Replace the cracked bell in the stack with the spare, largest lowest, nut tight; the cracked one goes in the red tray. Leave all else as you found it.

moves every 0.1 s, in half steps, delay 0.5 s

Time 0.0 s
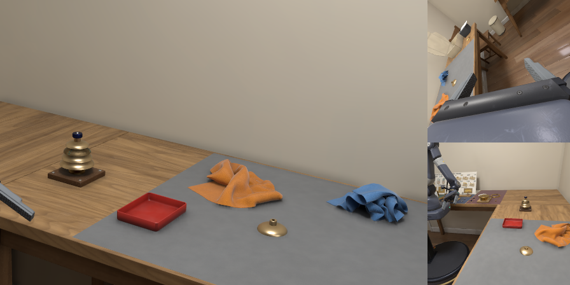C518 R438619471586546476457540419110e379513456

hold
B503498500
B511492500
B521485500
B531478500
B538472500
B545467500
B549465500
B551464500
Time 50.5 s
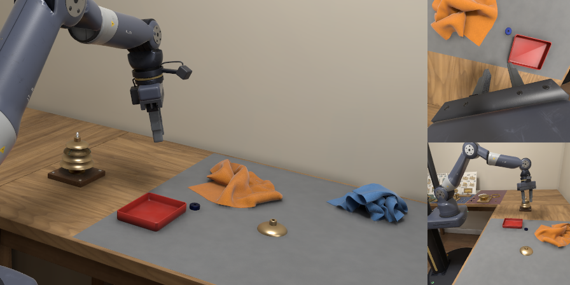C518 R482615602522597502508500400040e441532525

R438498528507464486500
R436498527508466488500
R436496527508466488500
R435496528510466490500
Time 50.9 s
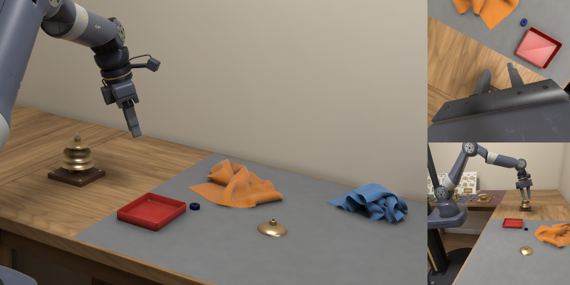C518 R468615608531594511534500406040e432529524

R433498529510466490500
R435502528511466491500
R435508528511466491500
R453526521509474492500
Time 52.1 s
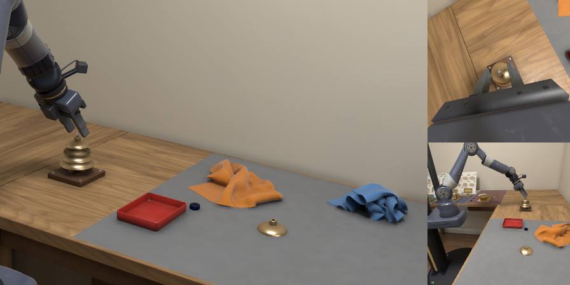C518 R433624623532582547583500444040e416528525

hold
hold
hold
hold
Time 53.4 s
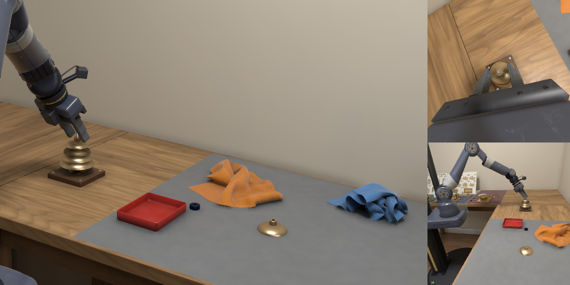C518 R433626623532582547582500443038e416529526

R500488497
R500468497
R503440497
R509416498
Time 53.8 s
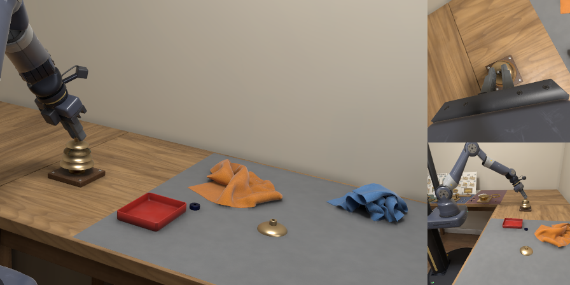C518 R433626623532582547582500443015e416529526

R532416492500506500500
R565440485500512500500
R591470482500516500500
R601492481500518500500
R594518482502518499500
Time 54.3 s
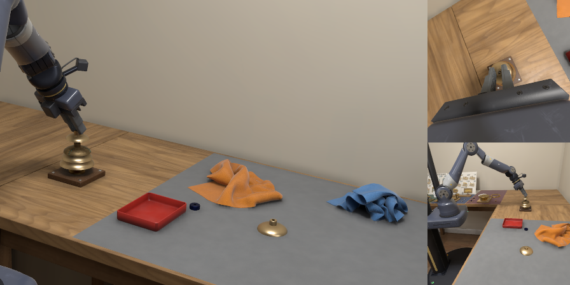C518 R433620623532582547582500443015e416527523

R581546482502516499500
R564572486500512500500
R541586490500508500500
R525598492
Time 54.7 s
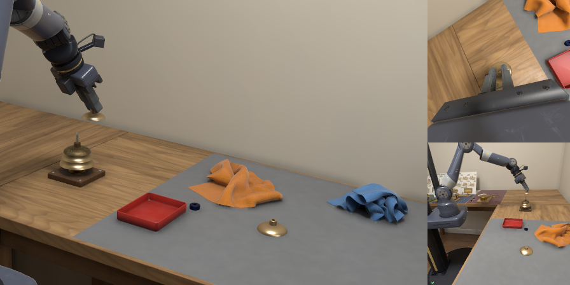C518 R446607621535583544578500437015e421523518

R515600496502502499500
R512592495500502500500
R509578495500502500500
R506558495
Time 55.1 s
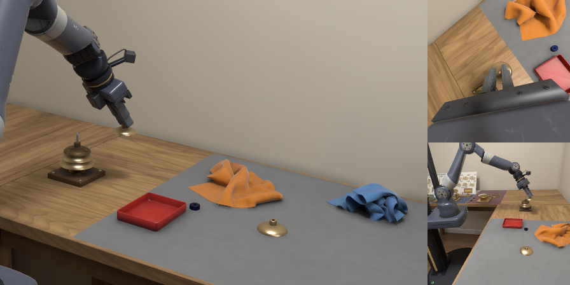C518 R464616618540582540570500429015e427526521

R502534496
R500516497
R499506498
hold
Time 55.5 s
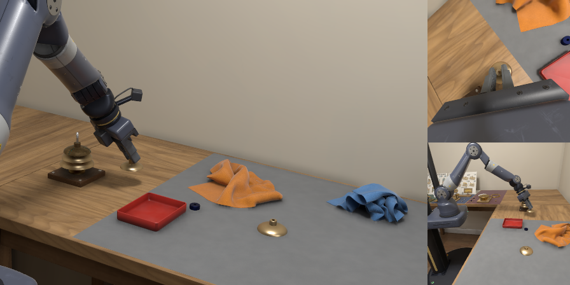C518 R468637617541582539568500427015e431535530

hold
hold
R500500497500500500525
hold
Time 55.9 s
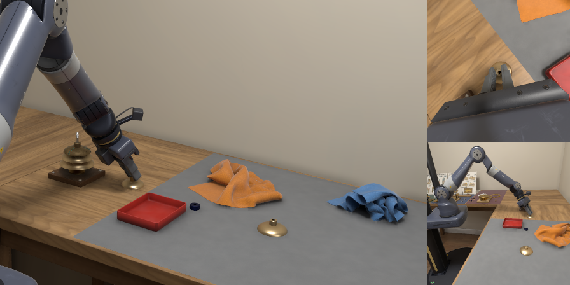C518 R469647617542582539568500427015e432539534

hold
hold
hold
hold
R499494498
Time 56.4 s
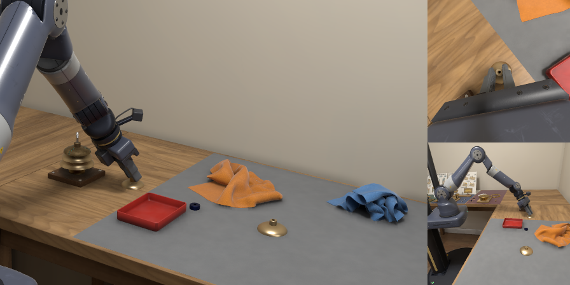C518 R469647617542582539568500427023e432539534

R499476498
R499452498
R494424499
R486404501500498500500
R474396503500494500500
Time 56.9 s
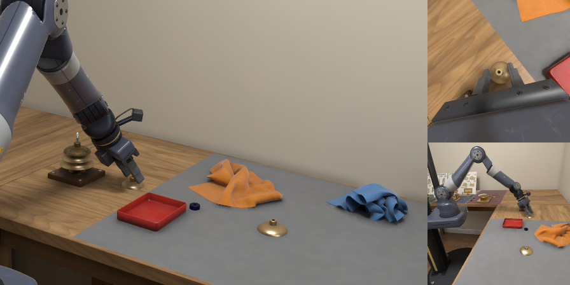C518 R469647617542582539568500427040e432539534

R463404505498492501500
R436424511498488501500
R412450516498484501500
R400478517498482501500
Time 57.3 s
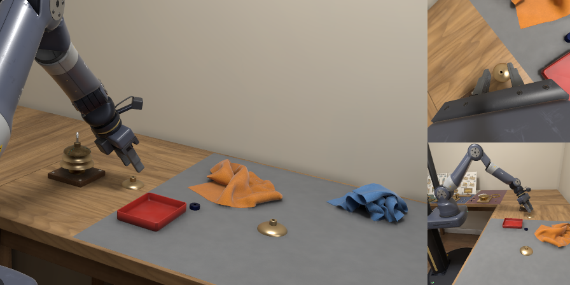C518 R468637617542582539568500427040e431534530

R399496519498482501500
R413522514498484501500
R434542511500488503500
R465550505
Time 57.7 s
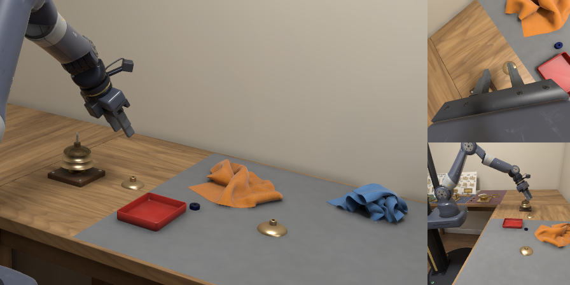C518 R459617618539583541573500431040e426526522

R490546500
R500538497500498500500
R503528497
R503518497
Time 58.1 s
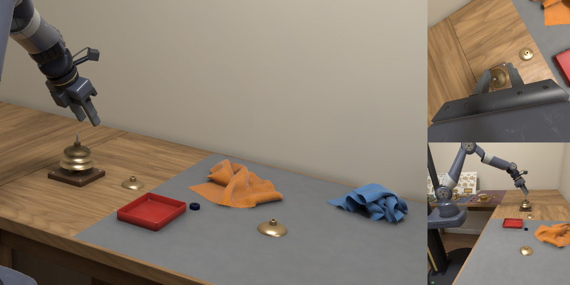C518 R438616622533583544581499441040e418526522

R502508499
R500502497
R500500497
hold
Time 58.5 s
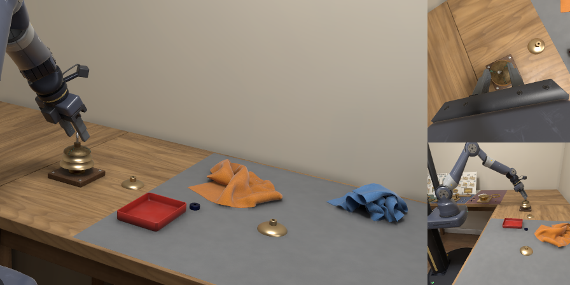C518 R433627623531584545583500444040e416529527

hold
R502498499500500500460
hold
hold
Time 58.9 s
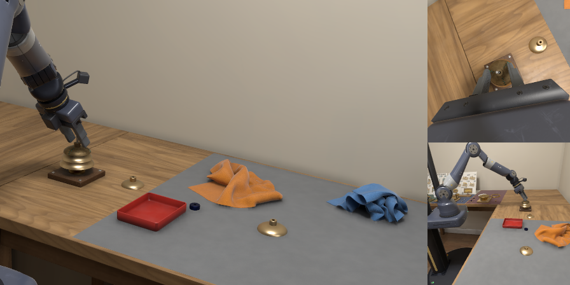C518 R433629623531584545583500444040e416530528

hold
hold
hold
R500488497
R500466497
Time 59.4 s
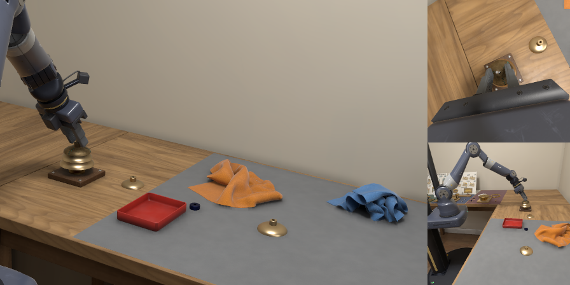C518 R433630623531584545583500444024e416531528

R505440493
R511420488501504502500
R533430468500510500500
R559460443500516500500
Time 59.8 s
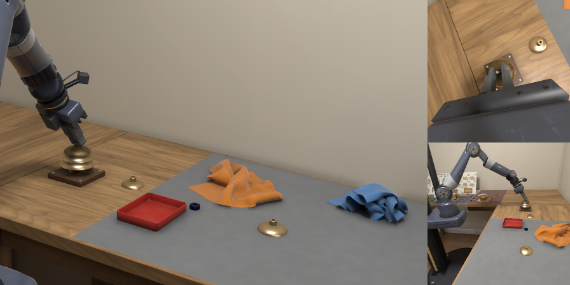C518 R433629623531584545583500444015e416531528

R576486429500520500500
R581492425500522500500
R578492425499522498500
R578494425499522498500
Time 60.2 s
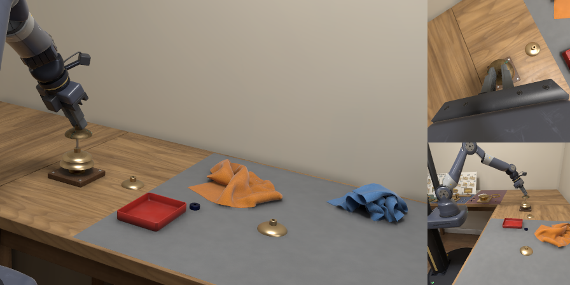C518 R435616622532584545582500442015e417526523

R580494424500522500500
R580494424500522500500
R578500425500522500500
R577510426500522500500
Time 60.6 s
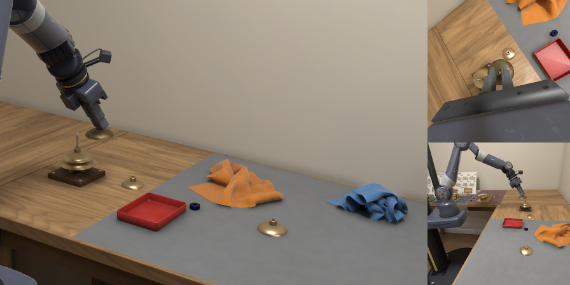C518 R451613607538584540572501431014e421519513

R570530434499520498500
R559556443499516498500
R542574460500512500500
R527582473500508500500
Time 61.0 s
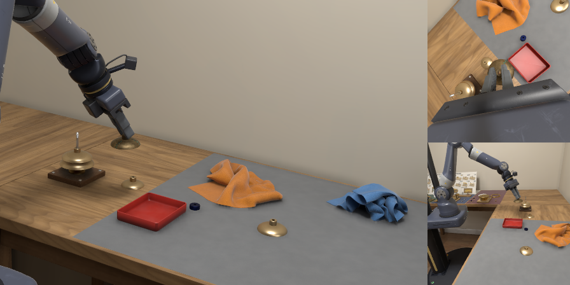C518 R469612591544584533560500420014e426515504

R514570486
R505546493500502500500
R500526497
R499510498
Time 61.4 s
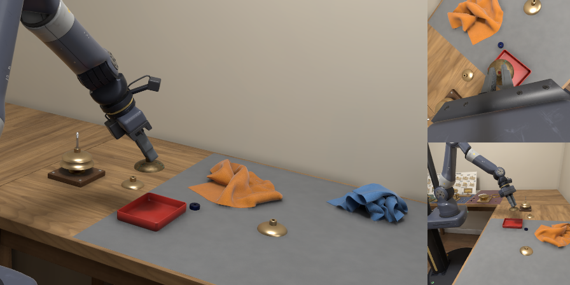C518 R483621578548584527548500413014e431515502

hold
hold
hold
hold
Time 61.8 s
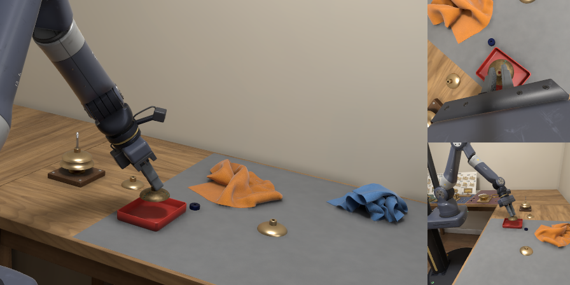C518 R486634575548584525546500411014e436520510

R497512500
R496528501
R498536501
R500536500
R500530497
R499518498
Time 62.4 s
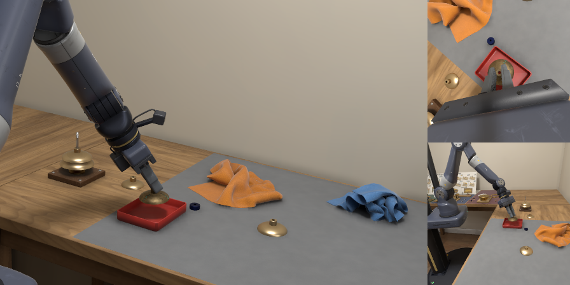C518 R486635575549584525546500411014e437520511

R499508498
hold
hold
R500500497500498500526
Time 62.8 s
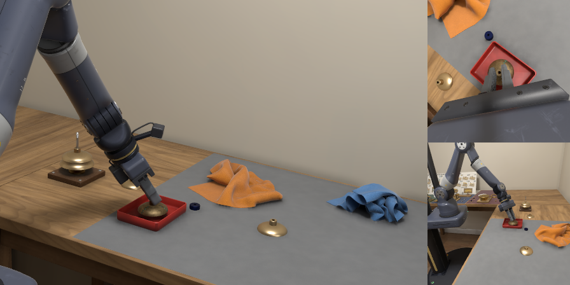C518 R486644575548584525546500411014e438524516

hold
hold
hold
hold
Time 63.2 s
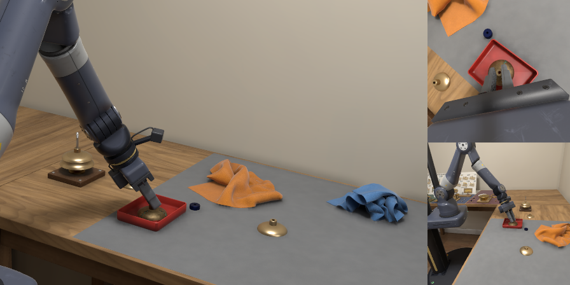C518 R485645576549584525546500411014e439525517

hold
R500496500
R500480500
R502460499
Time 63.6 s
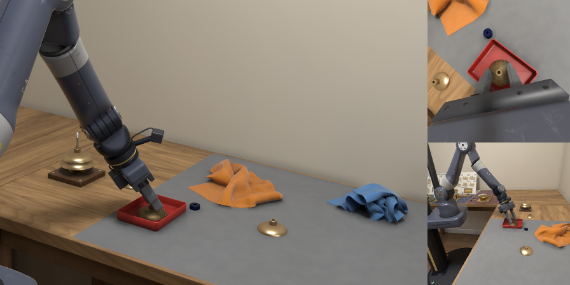C518 R485645575548584526547500412040e439525517

R510436497500502500500
R525422495500504500500
R553434492502508499500
R582460489502512499500
R595482489499514498500
